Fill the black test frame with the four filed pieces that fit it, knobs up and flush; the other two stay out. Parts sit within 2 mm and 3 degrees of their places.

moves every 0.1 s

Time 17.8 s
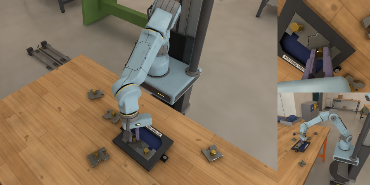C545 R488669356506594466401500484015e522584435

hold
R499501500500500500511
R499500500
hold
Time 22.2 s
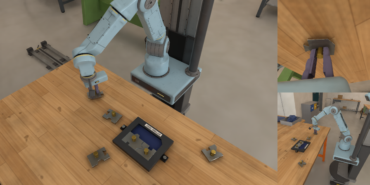C545 R443672420500600500411500454016e502575454

hold
hold
R500500500
hold
R500496500
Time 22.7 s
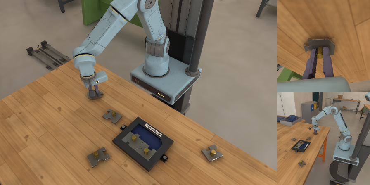C545 R443672420500600500411500454015e502575454

R501491500500499500500
R503480497500497500500
R508473492500493500500
R518471482500484500500
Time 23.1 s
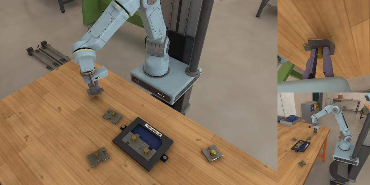C545 R446663418500600500416500446015e504573457

R529475472500475500500
R537485464500468500500
R540494461500465500500
R542499460500464500500
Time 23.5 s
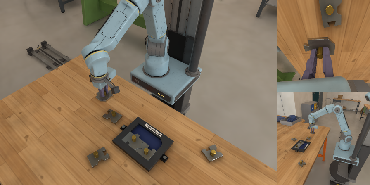C545 R461658401500600500451500413015e509572457

R543500461500464499500
R543500462500464499500
R543499461500464500500
R542499462500464500500
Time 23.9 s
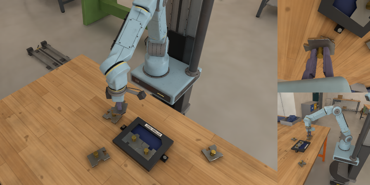C545 R479658384500600501503501400015e513574451

R542499462500464500500
R542500462500464500500
R543500462499463499500
R541500463499464499500
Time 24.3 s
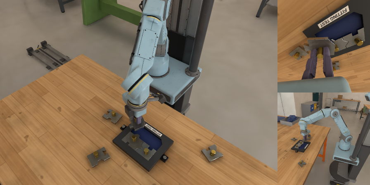C545 R496658367500600500555500417015e515580442

R539502466500466500500
R535507471500471500500
R525511478500478500500
R513513487499487500500
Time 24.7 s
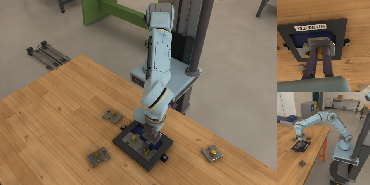C545 R509661354499600501583501445015e518587432

R506514495
R501510500500499500500
R500506500
hold
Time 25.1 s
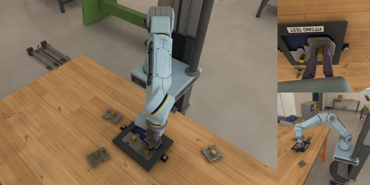C545 R510666354500600501584501447015e518589430

hold
hold
R500501501499501500500
R500503502
R500504502
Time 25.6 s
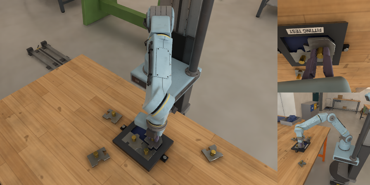C545 R510666354500600500584500446015e518589431

R500503500
R500503500
R500503500
R501503500
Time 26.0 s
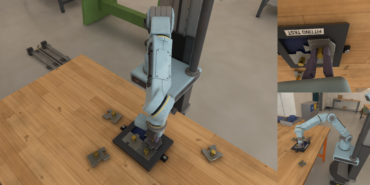C545 R510668354500600500584500446015e518589430

R501504501
R501504501
R501504500
R501503500
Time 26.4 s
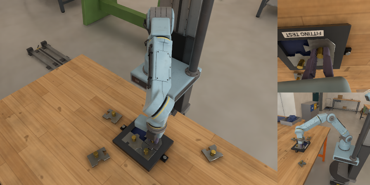C545 R510670354499600499584500446015e518590430

hold
hold
R501500500500500500511
hold
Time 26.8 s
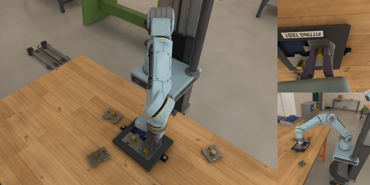C545 R510670354499600499584500446023e518590430

R500499500
hold
hold
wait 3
R501497500
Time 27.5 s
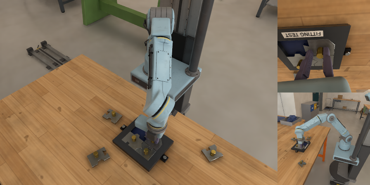C545 R510670354499600500584500446026e518590430

R502492499
R501484499
R499479500500500500508
R494478499500498500500
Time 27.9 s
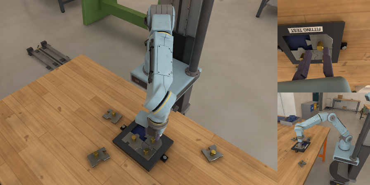C545 R510662354499600499584500446034e518588431

R488482497500496500500
R476489493500493500500
R465496490500489500500
R458501488500487500500
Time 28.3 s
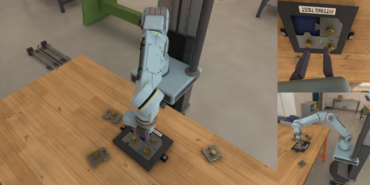C545 R498659351499600499590500457034e513590430

R456501488500487500500
R455500489500487499500
R456502488500487499500
R455505488500486500500
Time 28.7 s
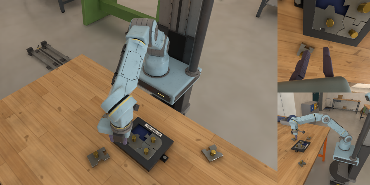C545 R479659347500600499597500476034e502598426

R456509488500486500500
R458511489500487500500
R463512490500489500500
R476509494500493500500
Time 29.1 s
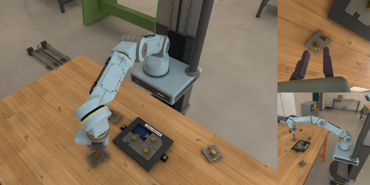C545 R462664343500600500600500494034e492611420

R487505497500496500500
hold
R498501499
hold
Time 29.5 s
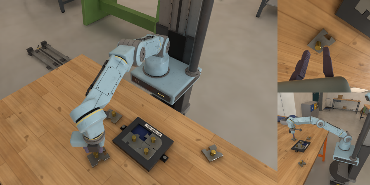C545 R460664343500600500600500496034e490615418

hold
R500504500
R499508500
R497512500
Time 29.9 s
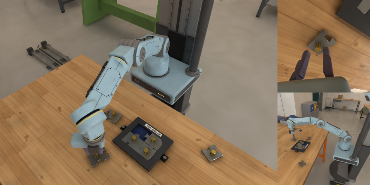C545 R460667343500600500600500496034e490615418

R497513500
R497512500
R498509499500500500466
R499505500
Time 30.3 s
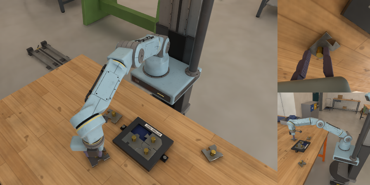C545 R458671343500600500600500496028e489617418

R500502500
hold
hold
R500496500
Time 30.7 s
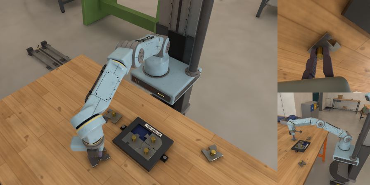C545 R458671343500600500600500496015e488617418

R500491500500501500500
R503480502500503500500
R508472505500507500500
R518469511500516500500
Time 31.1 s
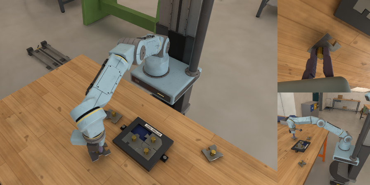C545 R461663344500600500599500488015e490614419

R528474517500526500500
R535484522500532501500
R539493524500535500500
R539498524501536500500
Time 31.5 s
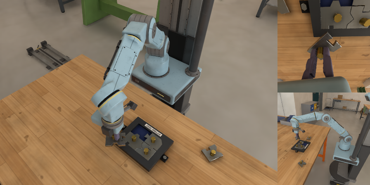C545 R477657353500600499582499443015e500596428

R538499525501537500500
R539500525500537500500
R537501525500535500500
R531506521501530500500
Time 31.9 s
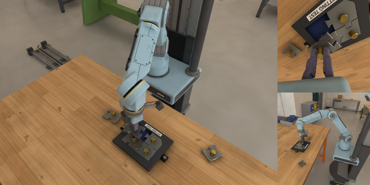C545 R493658363500600499542499409015e513584437

R523511516501523500500
R513514509500513500500
R505515504500505500500
R501511501
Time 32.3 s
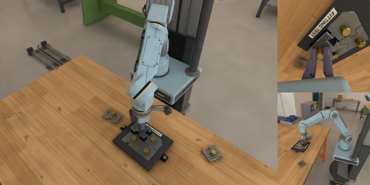C545 R498665366500600500525500403015e518582439

R500506500
R500501500500500500500
hold
R500499500
hold
R500500500
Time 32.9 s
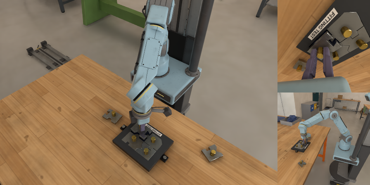C545 R498666366500600500525500403015e518583438

R500502500
R500503500
R500503500
R500503500
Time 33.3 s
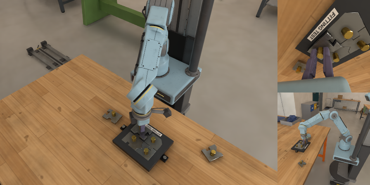C545 R498667366500600500525500403015e518583438

R500503500
R500503500
R500503501
R499504501
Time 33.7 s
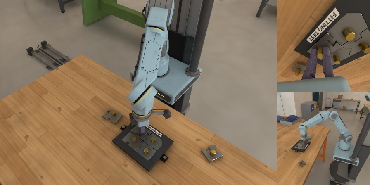C545 R498669366500600500525500403015e518583437

R500504501
R500504501
hold
hold
R500501500500500501511
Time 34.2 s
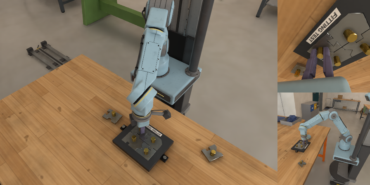C545 R498670366500600499525499403015e517584437

hold
R500500500
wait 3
R500500500
hold
hold
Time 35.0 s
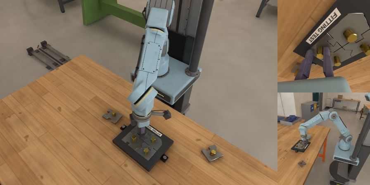C545 R498670366499600499525499403026e518584437

R500495499
R501489498
R501479499
R500470500500500500540
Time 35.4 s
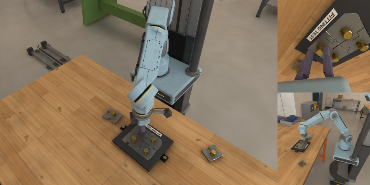C545 R498667365500600499525500403026e518583438

R500464504500500500540
R502463510500500500540
R504463520500500500534
R506464528
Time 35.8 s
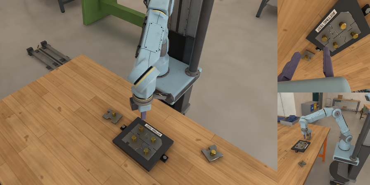C545 R499649370499600499525499403066e519577446

R507472530
R506480528
R504489519
R502496511
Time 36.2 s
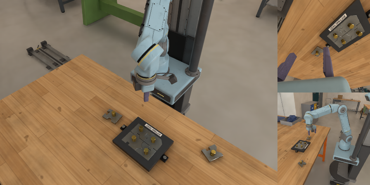C545 R502640381499600499525499403072e521570458

hold
hold
hold
hold
